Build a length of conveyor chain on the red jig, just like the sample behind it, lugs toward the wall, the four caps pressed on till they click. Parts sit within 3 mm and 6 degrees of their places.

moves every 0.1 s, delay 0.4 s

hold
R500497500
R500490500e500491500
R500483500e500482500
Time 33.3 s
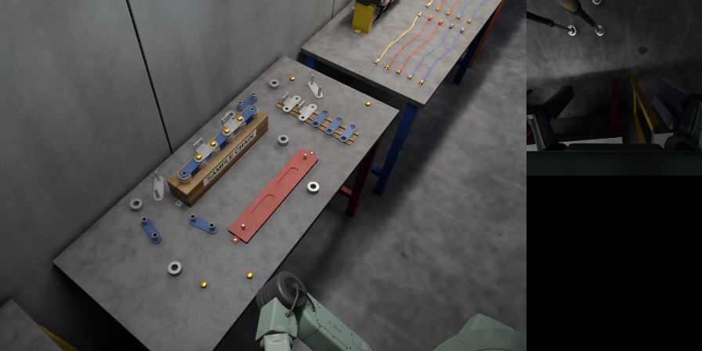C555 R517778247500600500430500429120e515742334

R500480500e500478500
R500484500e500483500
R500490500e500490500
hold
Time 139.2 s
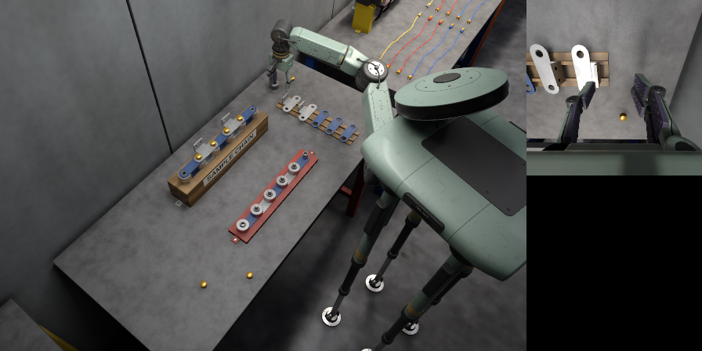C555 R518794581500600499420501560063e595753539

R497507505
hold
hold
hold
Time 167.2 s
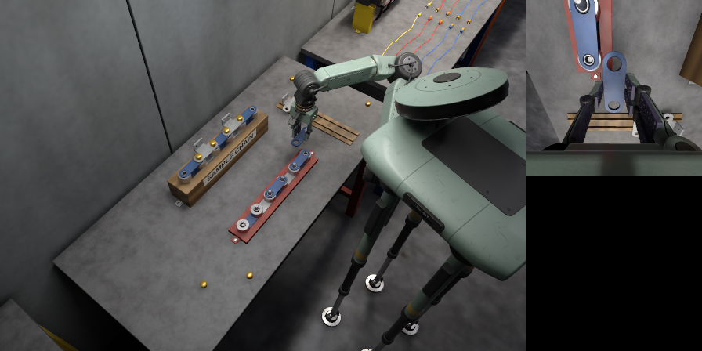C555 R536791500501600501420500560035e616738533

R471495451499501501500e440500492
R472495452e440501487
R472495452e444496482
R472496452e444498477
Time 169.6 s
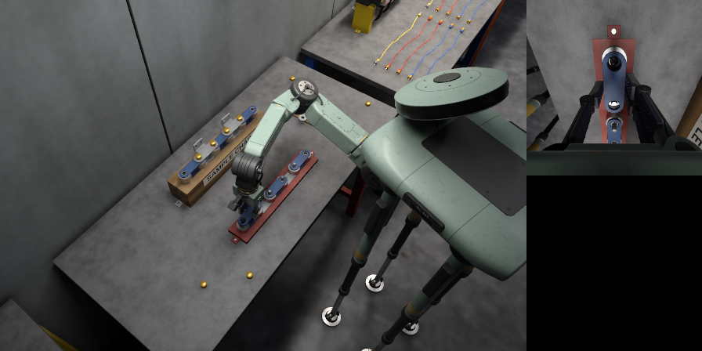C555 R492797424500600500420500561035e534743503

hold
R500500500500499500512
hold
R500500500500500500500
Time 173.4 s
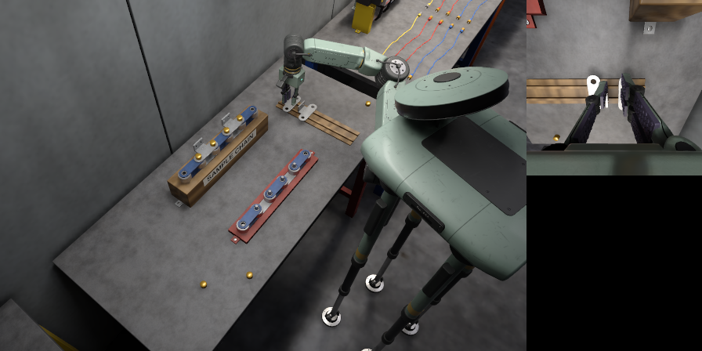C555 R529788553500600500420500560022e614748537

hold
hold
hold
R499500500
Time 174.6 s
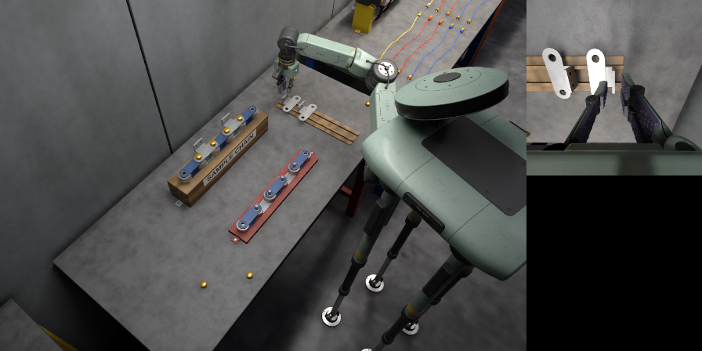C555 R525798569500600500420500560022e609754540

hold
R500500500500500500478
hold
hold
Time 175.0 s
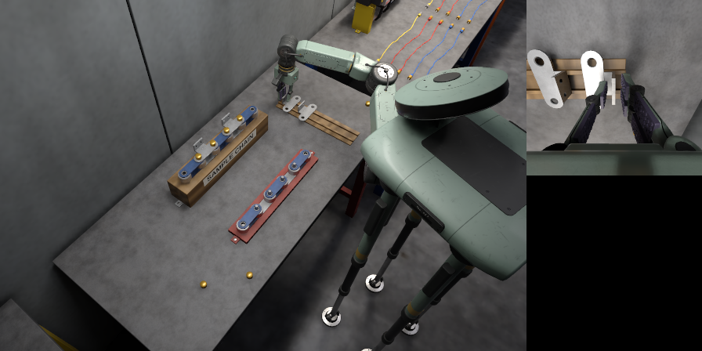C555 R525805569500600500420500560022e610757540

hold
hold
hold
hold
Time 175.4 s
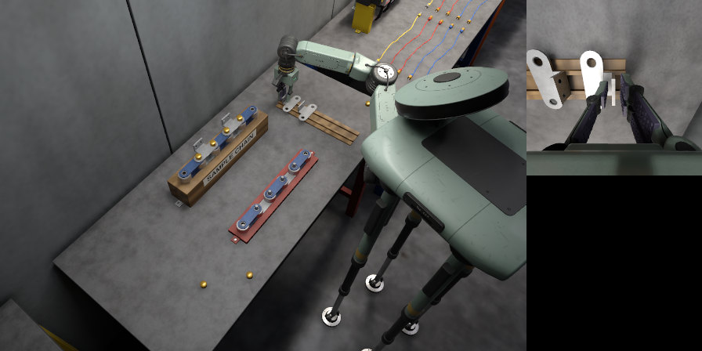C555 R525805569500600500420500560014e610757540

hold
hold
hold
R500490499
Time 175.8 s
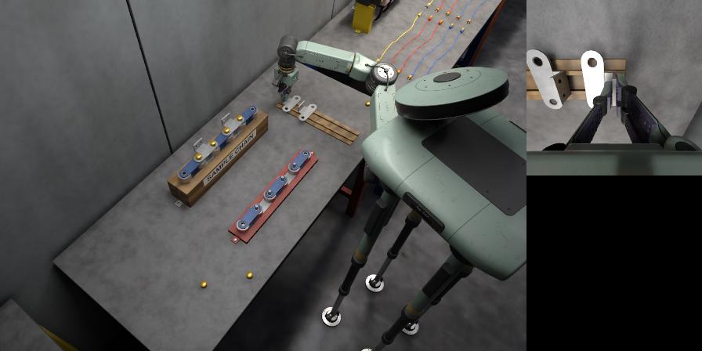C555 R525805569500600500420500560005e610757540

R500479497
R498469484
R497467469
R496475456
R495486448
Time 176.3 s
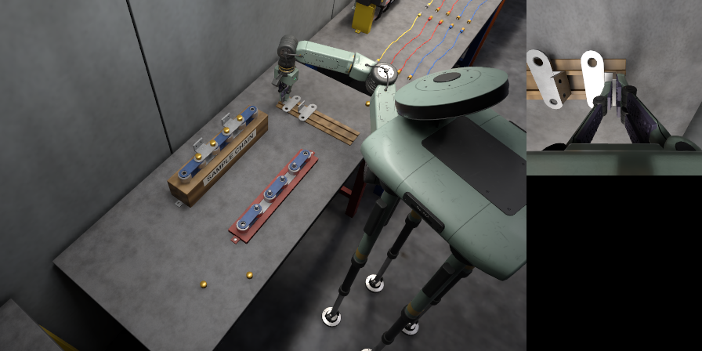C555 R525803569500600500420500560005e610755540

R495493442
R496495443
R496495443
R496495441
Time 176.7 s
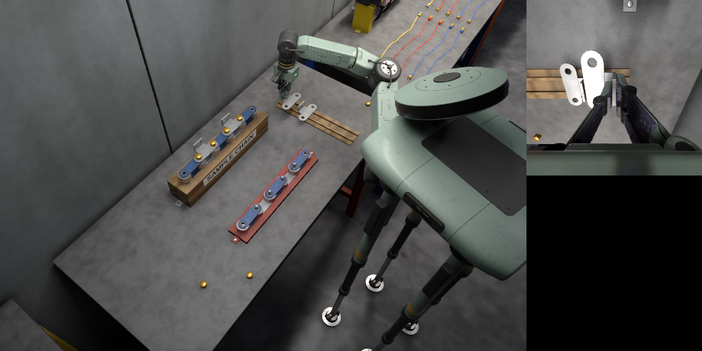C555 R524792555500600501420499560005e611749538

R495494442
R496495443
R496495441
R496495441
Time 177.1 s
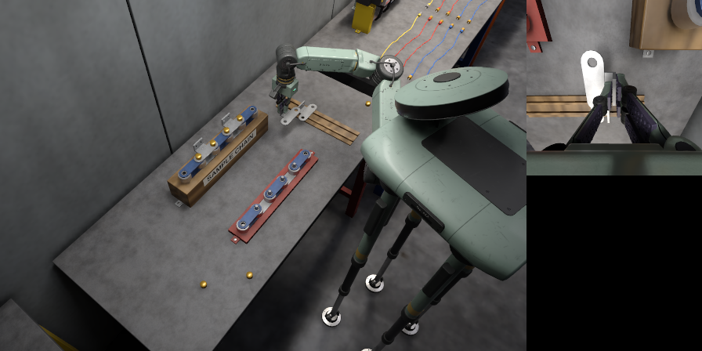C555 R522790531500600501420499560005e610745537

R495495441
R495496442e470494497
R495499444499501500500e465502499
R496503447e465500496
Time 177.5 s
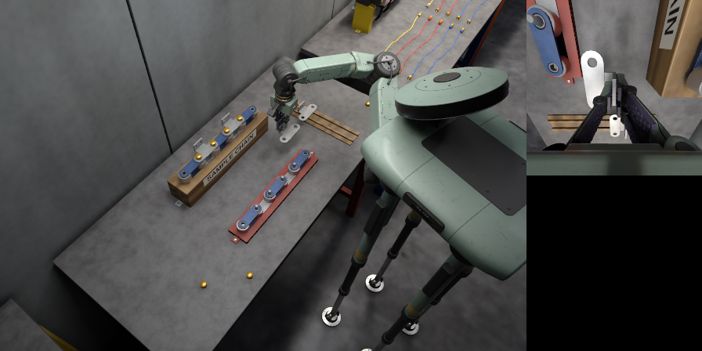C555 R521788507500600501420499560005e604739535

R497508461e474499496
R498511475e480507500
R499508489
hold
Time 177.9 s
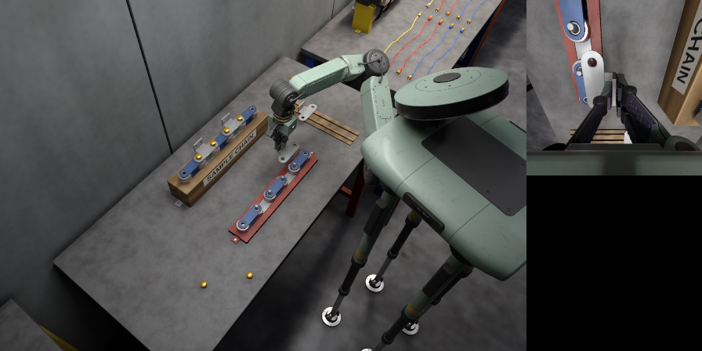C555 R519787483500600501420500561005e590737534

hold
hold
R501501500
R502503499
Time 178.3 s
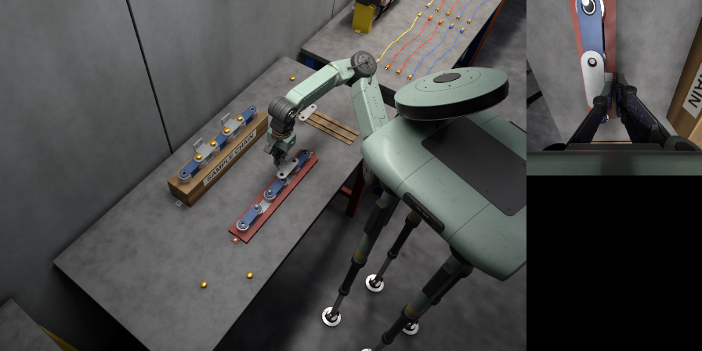C555 R518790474500600500421500561005e585739534

R502505499500499500500
R501507499
R500509500
R500509500
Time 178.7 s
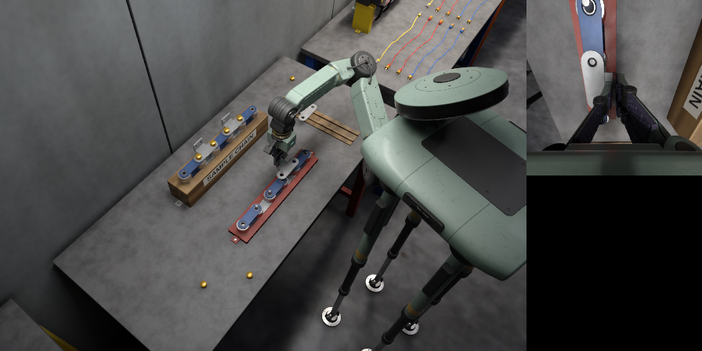C555 R518791474500600500421500561005e585739534

R500508500
R500506500
R500503500
hold
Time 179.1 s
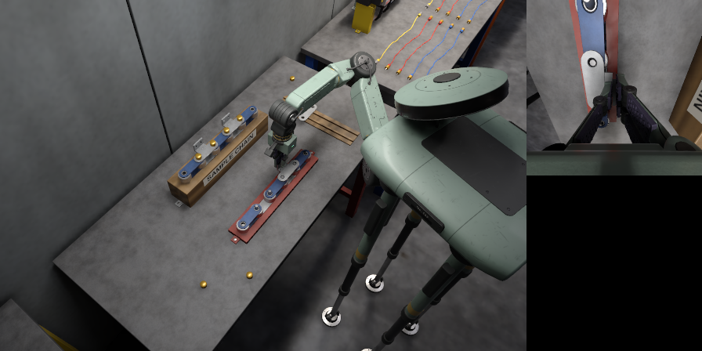C555 R519794473500600500420500560005e585741534

hold
R500501500500500500512
hold
R500500500
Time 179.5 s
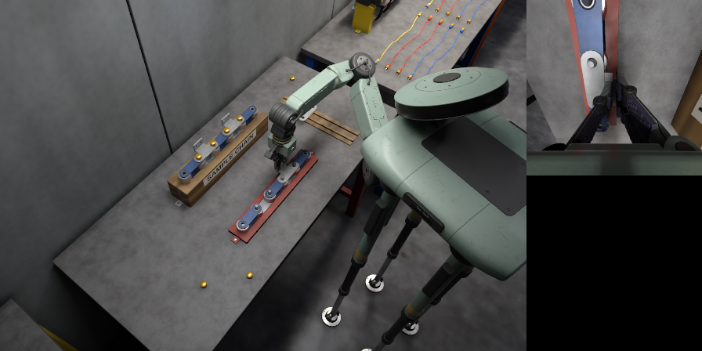C555 R519796473500600500420500560005e585741535

hold
R500495500
R500487500
R502478506
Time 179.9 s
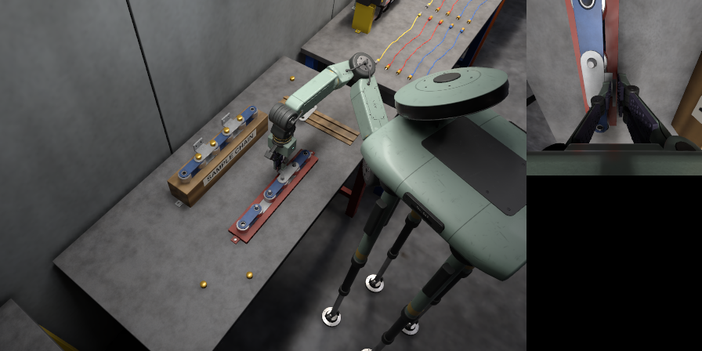C555 R519797473500600500420500560017e585742535

R505472517
R508475531500500500504
R511485542
R514495550
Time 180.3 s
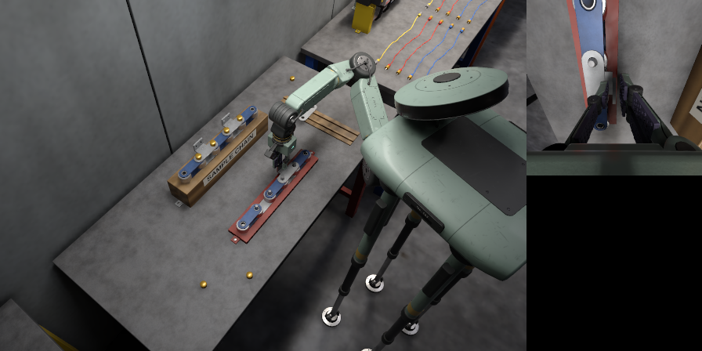C555 R519793474500600500420500560018e586740534

R514501551
R514503553
R514504552e536502498
R514504551e534497495
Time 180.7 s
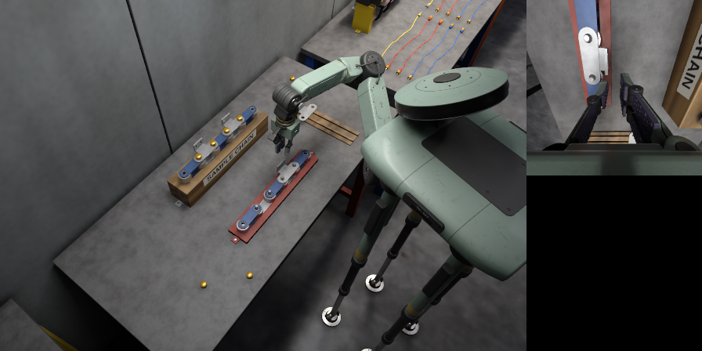C555 R523784487500600500420500560022e599743536

R515503552e529499495
R514503551e526497494
R514503551e522496494
R514503551e517501496
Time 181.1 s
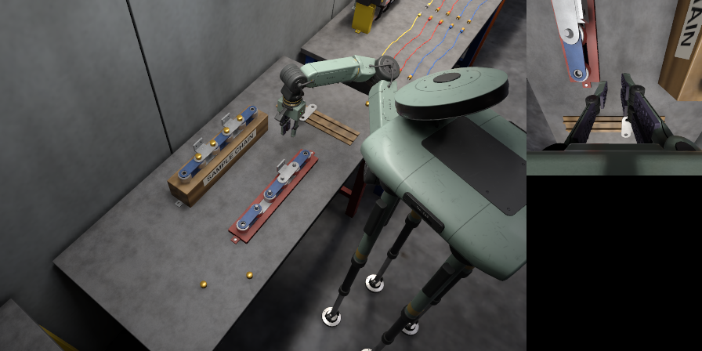C555 R529786509500600500420500560022e614746537

R514504551e512508499
R514507551
R513510549
R511513540e506498498
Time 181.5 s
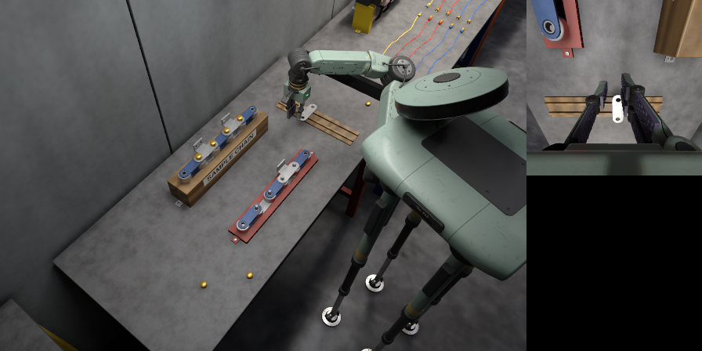C555 R535787531500600500420500560022e623746535

R507515526e505492496
R503512513
hold
hold
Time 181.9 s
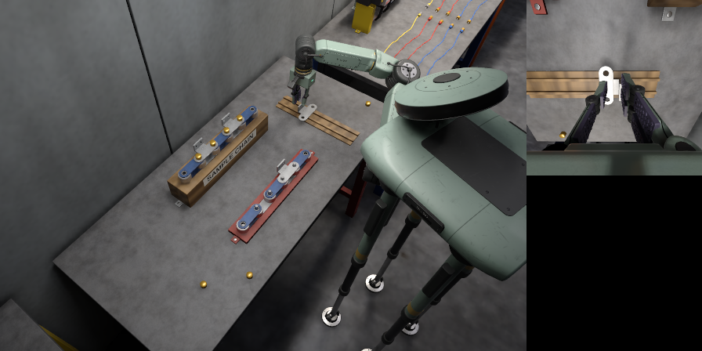C555 R540790551500600500420500560022e627749535

R500500499
hold
R500503500
R500509500
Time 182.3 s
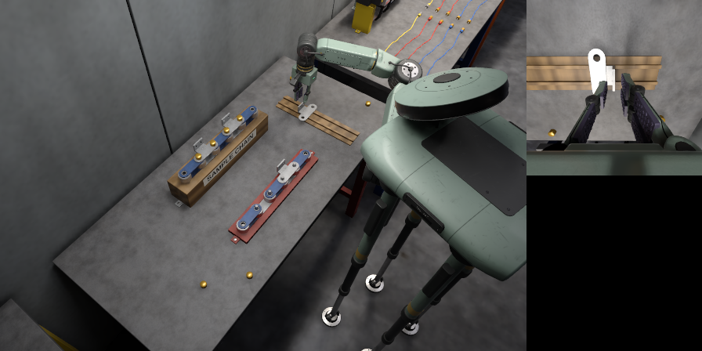C555 R542794557500600500420500560022e628748534

R500517499
R500523499
R500522499500499499500
R500516500
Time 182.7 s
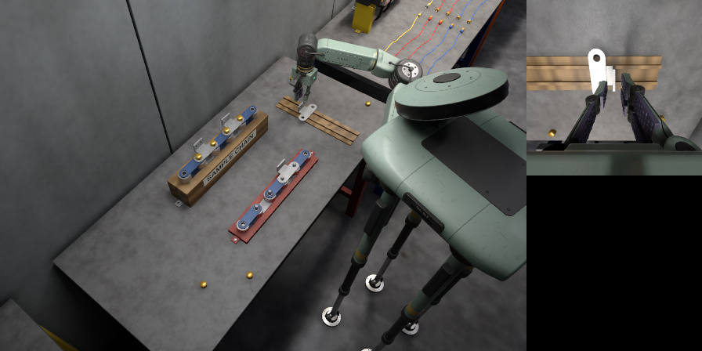C555 R542795556500600500420500560022e628749534

R500509500
hold
hold
hold
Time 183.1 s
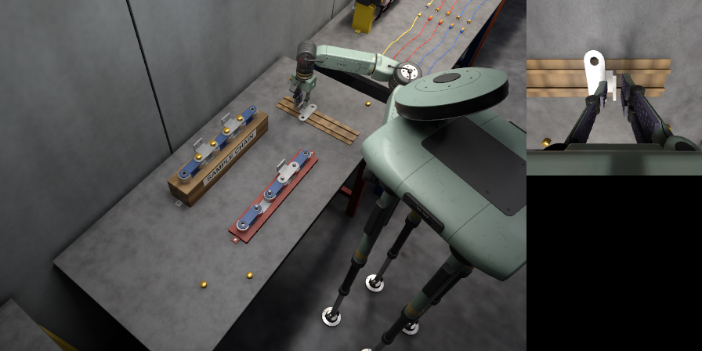C555 R542803556501600500420500559022e628753535

R500500500500500500478
hold
hold
hold
hold
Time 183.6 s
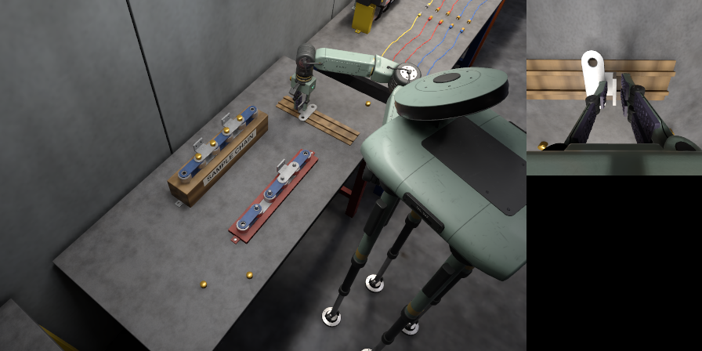C555 R542805556501600500419500559022e629753535

hold
hold
hold
hold
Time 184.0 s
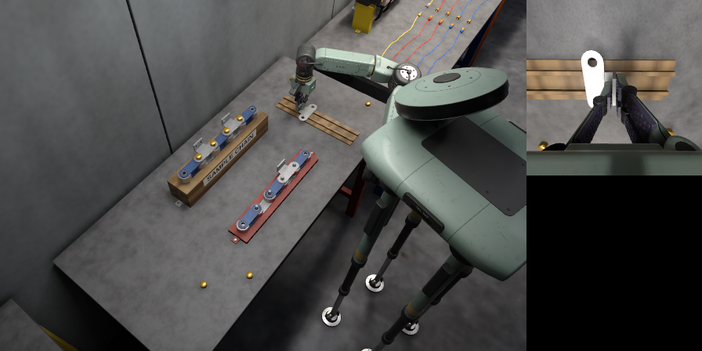C555 R542805556501600500419500559005e629753535

hold
R500491499
R498482496
R490475484
R481474470
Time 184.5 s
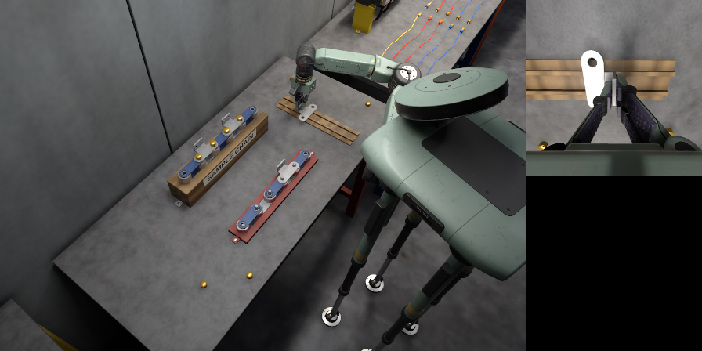C555 R542805556501600500420500559005e629753535

R476480459500500500500
R475485454
R476490452
R476490451
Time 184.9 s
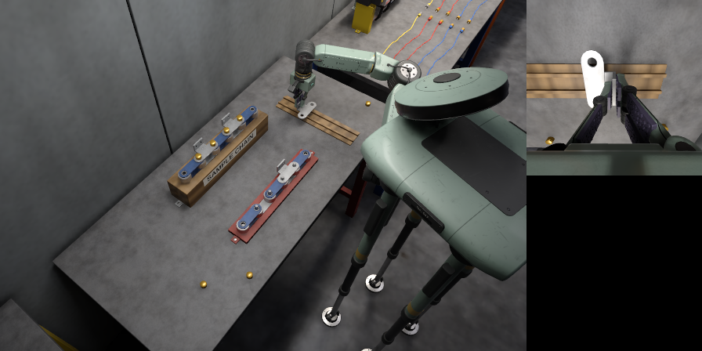C555 R538796550501600501420500559005e626748535

R477491450
R478491451
R479491449
R480490448e467493500
